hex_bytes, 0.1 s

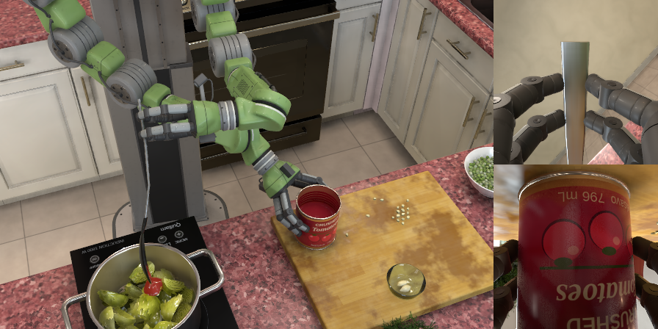R 150 1060 859, 68 50 -53, 62 0 79, 90, tips 18 -53 147, 18 53 147, -18 54 147, -18 -54 147. L -206 780 858, -98 -2 -20, -14 78 61, 14, tips 19 14 146, 18 -16 146, -18 -15 146, -18 14 146. Camera 1152, 0 72 69, 100 1 0

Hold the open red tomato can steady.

800800800800800800679800800800800800800800800800800800800800800800800800800FFF800800800800800800800800800800800800
